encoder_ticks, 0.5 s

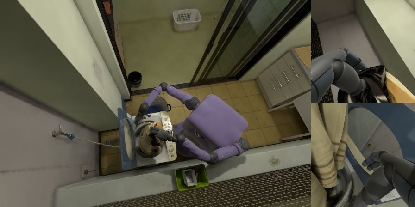R joints 33 82 -23 99 80 -66 23, 474 -499 1052, -8 16 -98, 99 -12 -10, 83, tips 17 -11 104, 26 92 106, 7 92 106. L joints 110 -20 -67 55 38 -27 62, 501 -311 1431, 35 -79 -50, -45 33 -83, 2, tips 14 -26 106, 26 -43 108, 7 -43 108. Torso joints 384. Camera 629 -160 2440, -26 -25 -93, -72 70 1
2428,2977,1792,3174,2961,1300,2306,83,17,-11,104,26,92,106,7,92,106,3296,1826,1291,2675,2482,1741,2752,2,14,-26,106,26,-43,108,7,-43,108,384

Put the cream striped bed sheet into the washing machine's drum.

2465,3127,1862,3210,3115,1311,2505,83,17,-12,104,26,92,106,7,93,106,3296,1827,1293,2676,2481,1740,2754,0,21,-62,88,26,-18,90,7,-27,99,384
